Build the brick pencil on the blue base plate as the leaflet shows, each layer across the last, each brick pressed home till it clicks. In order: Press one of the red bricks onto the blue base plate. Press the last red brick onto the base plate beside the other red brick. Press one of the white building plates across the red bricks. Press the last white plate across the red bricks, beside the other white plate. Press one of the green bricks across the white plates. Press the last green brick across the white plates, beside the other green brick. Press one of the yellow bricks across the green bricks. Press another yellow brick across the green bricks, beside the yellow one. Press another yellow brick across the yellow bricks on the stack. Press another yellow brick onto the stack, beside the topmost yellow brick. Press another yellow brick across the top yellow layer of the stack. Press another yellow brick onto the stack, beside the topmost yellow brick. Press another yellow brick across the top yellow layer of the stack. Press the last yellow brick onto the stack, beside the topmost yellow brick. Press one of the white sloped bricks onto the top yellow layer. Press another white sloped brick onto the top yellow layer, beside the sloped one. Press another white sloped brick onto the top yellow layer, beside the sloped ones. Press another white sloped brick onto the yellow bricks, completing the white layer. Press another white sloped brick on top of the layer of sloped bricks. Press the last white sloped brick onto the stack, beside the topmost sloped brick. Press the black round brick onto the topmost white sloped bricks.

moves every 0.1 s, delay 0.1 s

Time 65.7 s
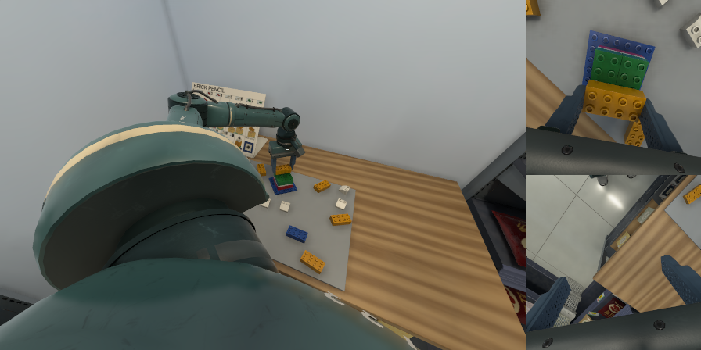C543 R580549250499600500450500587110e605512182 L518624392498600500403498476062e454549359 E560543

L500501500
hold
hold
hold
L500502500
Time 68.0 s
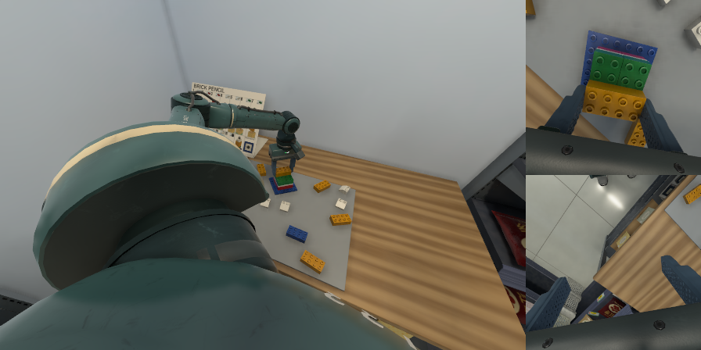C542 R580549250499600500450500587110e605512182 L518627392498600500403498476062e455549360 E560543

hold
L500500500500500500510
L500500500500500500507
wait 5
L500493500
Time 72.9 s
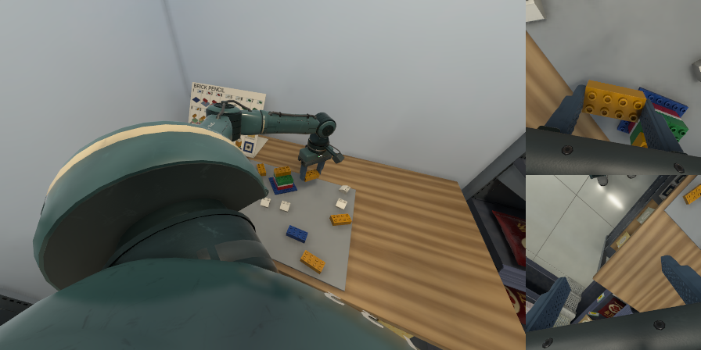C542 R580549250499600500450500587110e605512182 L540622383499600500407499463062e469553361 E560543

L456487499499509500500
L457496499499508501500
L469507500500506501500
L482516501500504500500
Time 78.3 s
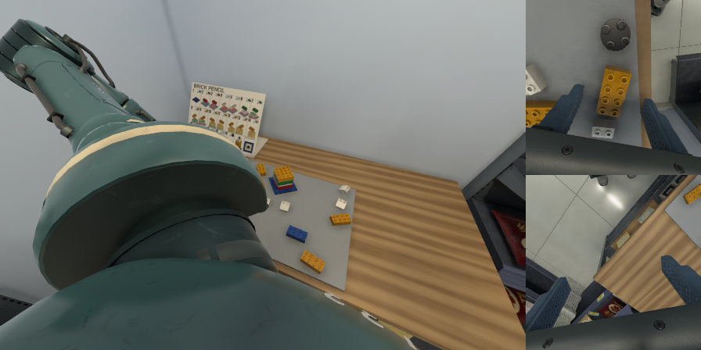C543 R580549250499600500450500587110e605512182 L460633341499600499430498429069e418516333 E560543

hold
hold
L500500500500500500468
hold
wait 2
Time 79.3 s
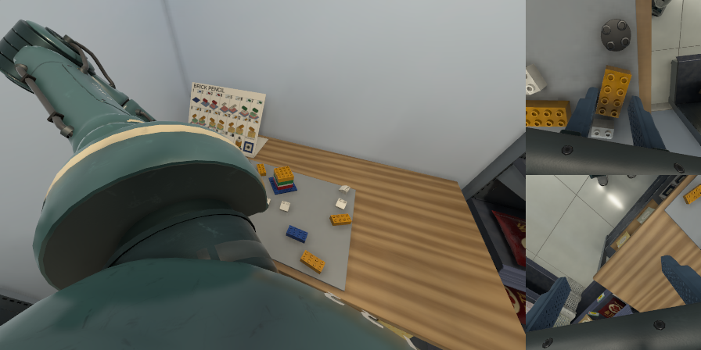C542 R580549250499600500450500587110e605512182 L460633341499600499430499428037e418517333 E560543

L499510501
L500512500
L500511500
L500507501
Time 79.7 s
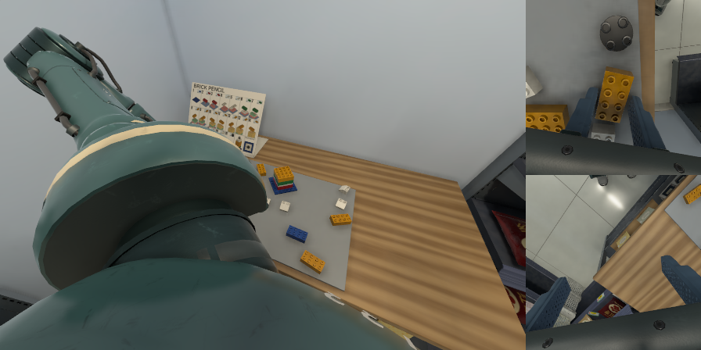C542 R580549250499600500450500587110e605512182 L460637341499600499430498429037e419519335 E560543

L501503500
L500501500
hold
hold
hold
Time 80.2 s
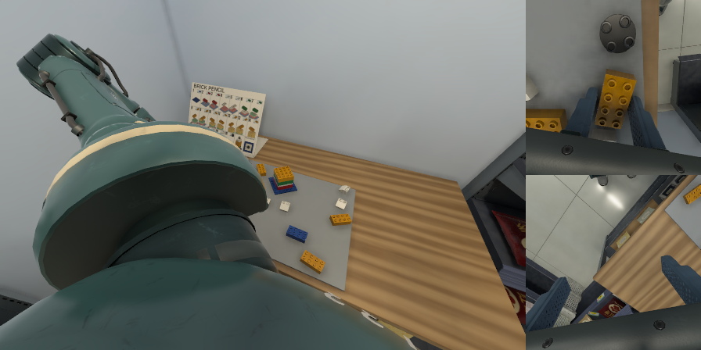C542 R580549250499600500450500587110e605512182 L460639341499600499430499429037e420521337 E560543

L500500500500500500462
hold
hold
hold
L501494500e495498494
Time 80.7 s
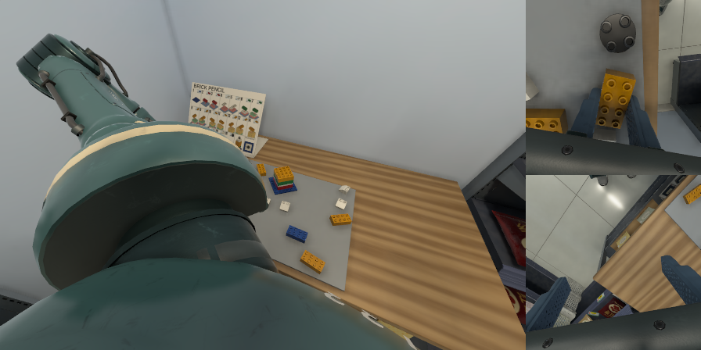C542 R580549250499600500450500587110e605512182 L460639341499600499430499429030e420521337 E560543

L501483500
L509478507500503500500
L521480518500506500500
L531485526500509500500
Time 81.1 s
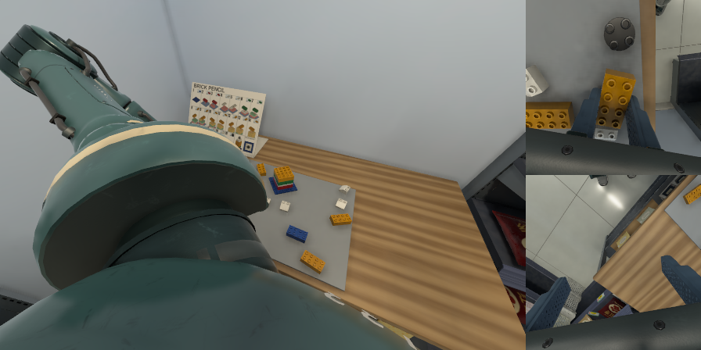C542 R580549250499600500450500587110e605512182 L462633343499600499428499430030e418518334 E560543

L537487530500511500500
L538488531500511500500
L538488531500510500500
L538488531500510499500
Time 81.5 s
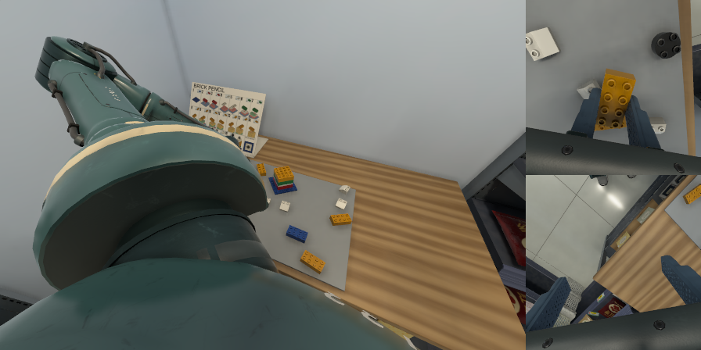C543 R580549250499600500450500587110e605512182 L477626355499600499419498442030e422523340 E560543

L537487531500511499500
L537487531500511500500
L538488532501511500500
L538489532501511500500
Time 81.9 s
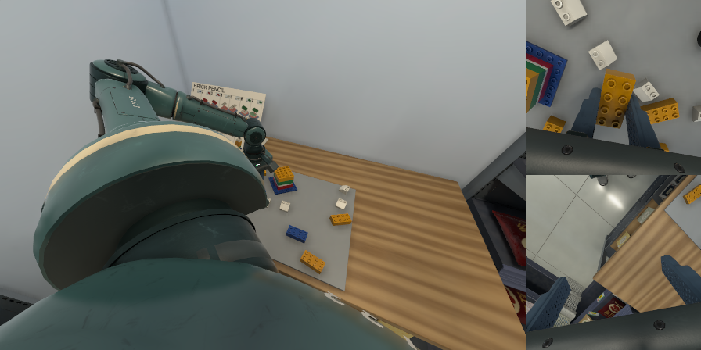C542 R580549250499600500450500587110e605512182 L494621369499600498410498456030e431532349 E560543

L539490532500511500500
L535494529500510500500
L528499523501508500500
L517503515501505500500
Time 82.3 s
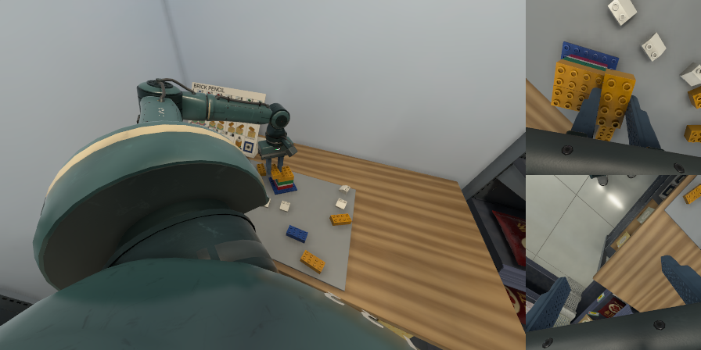C543 R580549250499600500450500587110e605512182 L511617383499600498404498472030e444542356 E560543

L507506507
L502506502
L500504500
hold
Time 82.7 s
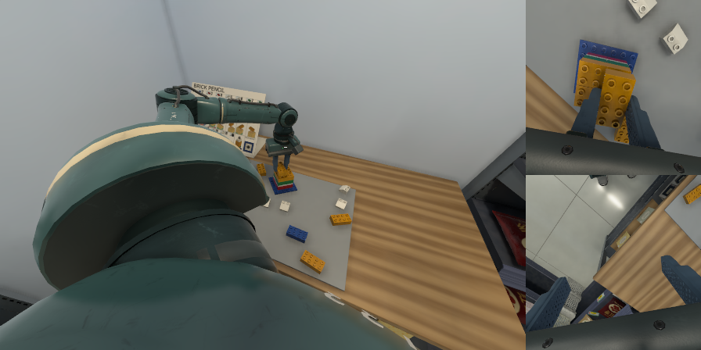C542 R580549250499600500450500587110e605512182 L515619387498600498403498476030e449546358 E560543

hold
hold
L500501500
L500502501
L500502501
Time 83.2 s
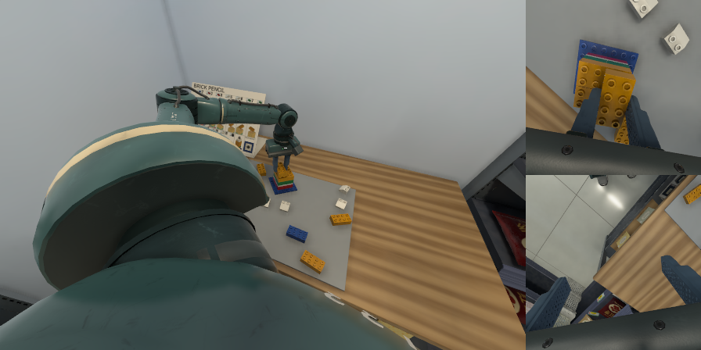C542 R580549250499600500450500587110e605512182 L515619387499600499403498476030e449546358 E560543

L500502500
L500503500
L500504500
L500506500e502498501
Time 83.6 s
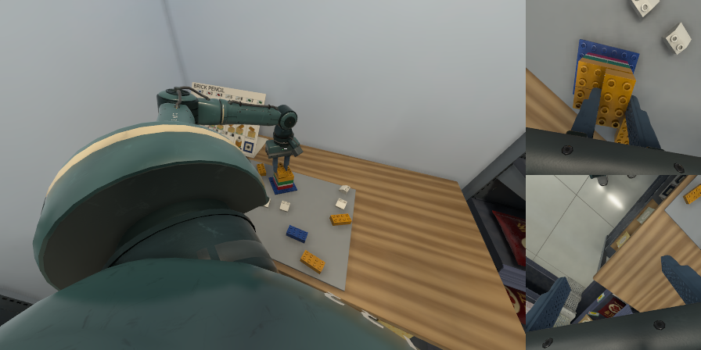C542 R580549250499600500450500587110e605512182 L515621387499600499403498476030e449546358 E560543

L500510500
L500514500
L499517500
L499517500
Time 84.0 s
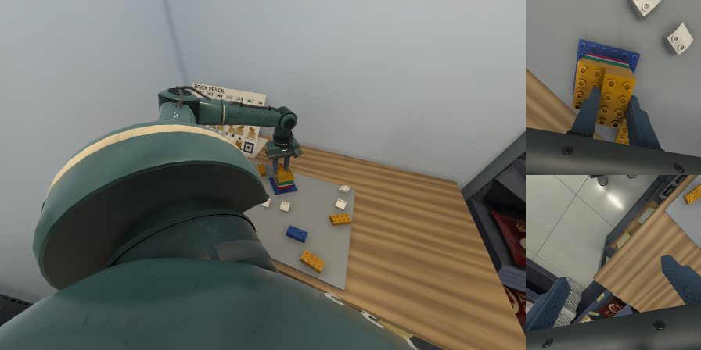C542 R580549250499600500450500587110e605513183 L516622388499600499403499476030e450546359 E560543

hold
L500509500
L500503500
L500502500
hold
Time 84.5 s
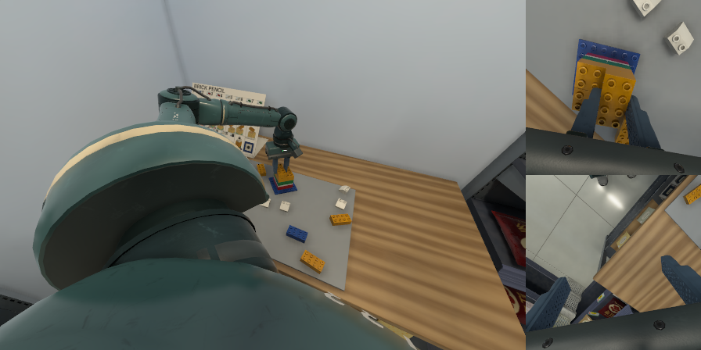C542 R580549250499600500450500587110e605512182 L515622387499600499403499476030e450546358 E560543

L499501499
hold
hold
L500501500499500500540
hold
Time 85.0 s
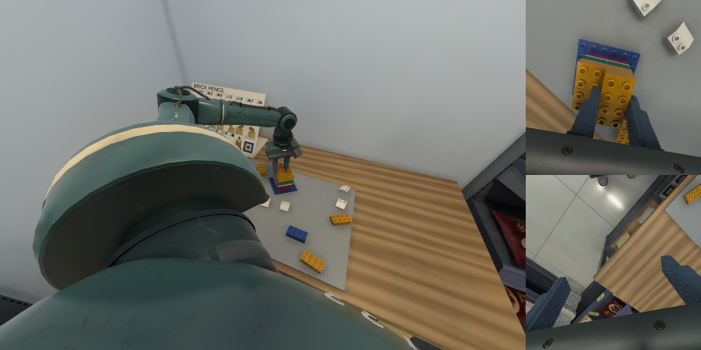C542 R580549250499600500450500587110e605512182 L515622387499600499403499476030e449546358 E560543

hold
hold
hold
hold
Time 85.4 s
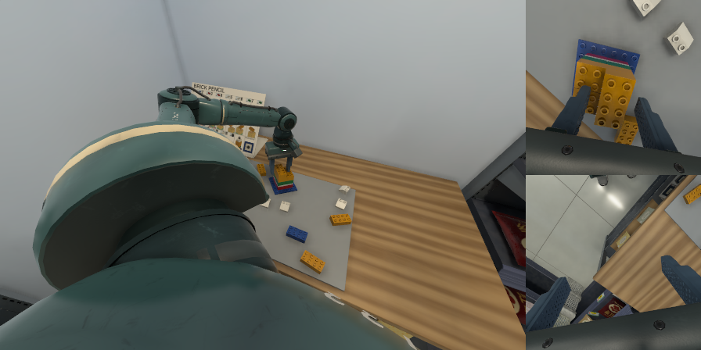C543 R580549250499600500450500587110e605512182 L515622387499600498403499476059e450546358 E560543

L500500500
hold
L500499500
L500489500
L502480498
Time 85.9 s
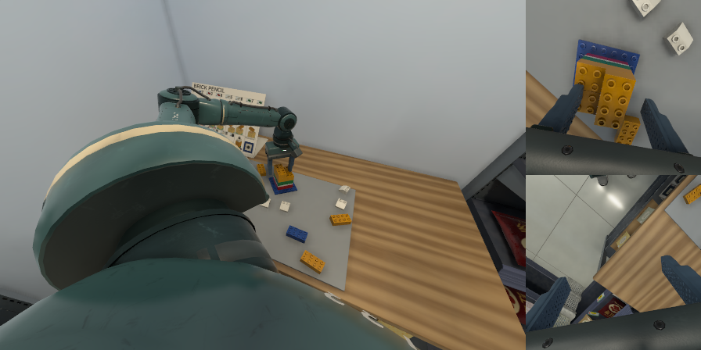C542 R580549250499600500450500587110e605512182 L515622387499600498403498476070e450546358 E560543

L512482489500501500500
L524489479500502500500
L533496473500502500500
L536502469500503500500
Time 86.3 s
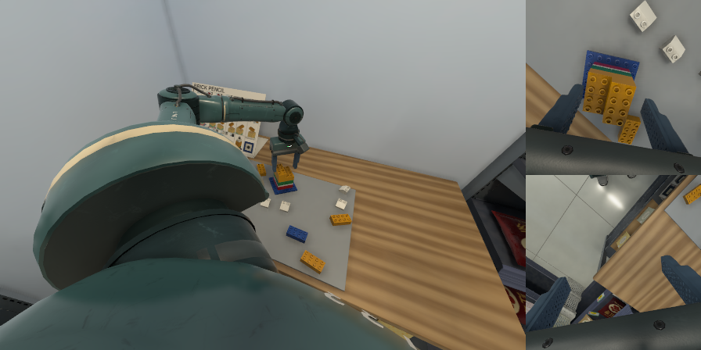C542 R580549250499600500450500587110e605512182 L523615381499600499403499478070e454547359 E560543

L536508469500503500500
L535513470500502500500e530512504
L536515469500503500500
L535515470500503500500
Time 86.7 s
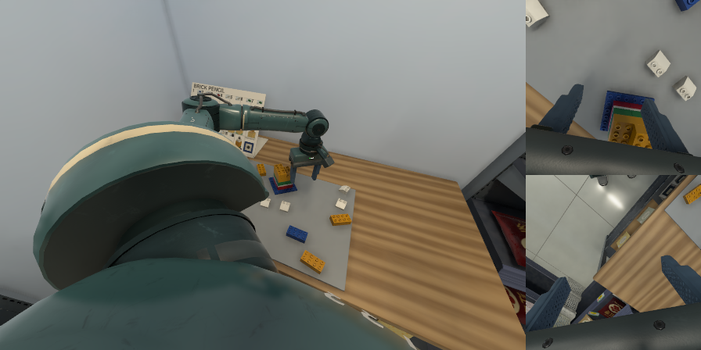C542 R580549250499600500450500587110e605512182 L537618369499600499402498481070e463551361 E560543

L534516470500503500500
L535516470500503500500
L535515470500503500500
L535515470
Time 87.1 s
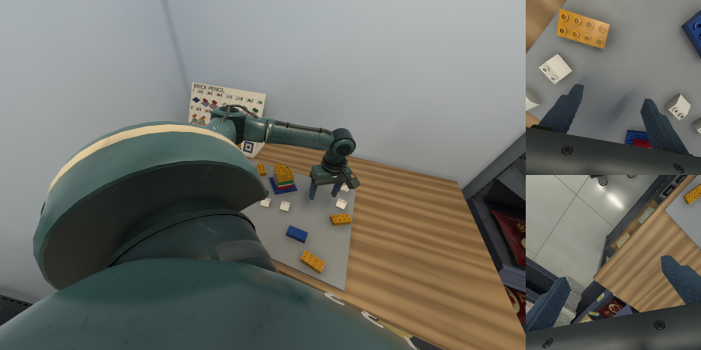C542 R580549250499600500450500587110e605512182 L552624356498600499401498486070e479558360 E560543

L528514476500502499500e529508493
L521512482e523507493
L513509490500501499500e513506495
L504508496
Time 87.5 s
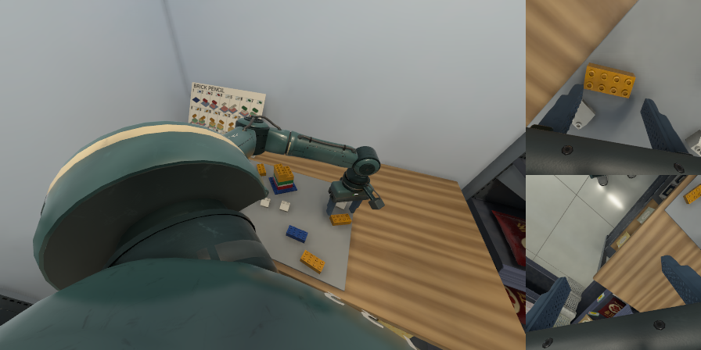C542 R580549250499600500450500587110e605512182 L565630345499600499401499489070e492563357 E560543

L501505499
hold
L500500500
hold
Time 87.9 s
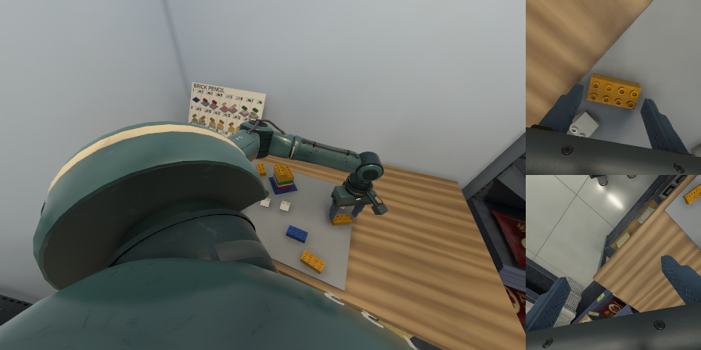C542 R580549250499600500450500587110e605512182 L566633343499600499401499489070e494564356 E560543

hold
L500504500
L500508500500501500500
L500513500
L500516500
